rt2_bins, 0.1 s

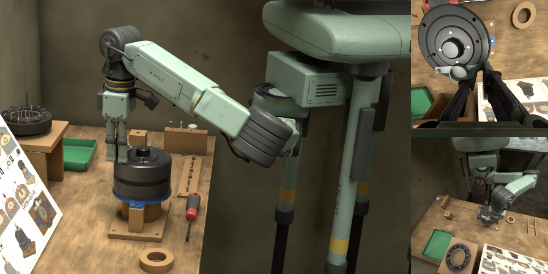R 620 12 182, 1 -1 -100, 49 87 0, 13. Base. Camera 954 1372 768, -34 -87 -36, -94 34 6

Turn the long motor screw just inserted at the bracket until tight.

0 128 129 128 127 128 171 208 128 128 128
